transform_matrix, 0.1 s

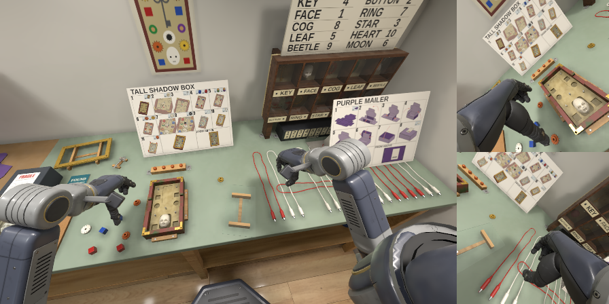R 409 -247 144, 0 0 -100, 99 14 0, 24, tips 15 19 124, 15 74 125, 7 43 74, -10 40 66, -21 39 59. L 408 249 132, 0 0 -100, -99 14 0, 89, tips 15 12 123, 18 -105 124, 4 -78 121, -13 -86 122, -27 -95 106. Base. Camera 111 -13 620, 67 -11 -73, -17 -99 0
right matrix: -0.143 0.990 0.002 0.409 0.990 0.143 -0.003 -0.247 -0.004 0.002 -1.000 0.144; gripper: 0.024; thumb: 0.015 0.019 0.124; index: 0.015 0.074 0.125; middle: 0.007 0.043 0.074; ring: -0.010 0.040 0.066; little: -0.021 0.039 0.059
left matrix: -0.145 -0.989 -0.002 0.408 -0.989 0.145 -0.001 0.249 0.002 0.002 -1.000 0.132; gripper: 0.089; thumb: 0.015 0.012 0.123; index: 0.018 -0.105 0.124; middle: 0.004 -0.078 0.121; ring: -0.013 -0.086 0.122; little: -0.027 -0.095 0.106
base: 0.000 0.000 0.000

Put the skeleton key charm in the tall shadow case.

right matrix: -0.143 0.990 0.002 0.409 0.990 0.143 -0.003 -0.247 -0.003 0.002 -1.000 0.144; thumb: 0.015 0.020 0.124; index: 0.015 0.073 0.125
left matrix: -0.145 -0.989 -0.002 0.408 -0.989 0.145 -0.002 0.249 0.002 0.002 -1.000 0.132; gripper: 0.072; index: 0.016 -0.106 0.124; middle: 0.006 -0.044 0.079; ring: -0.011 -0.040 0.073; little: -0.021 -0.038 0.070
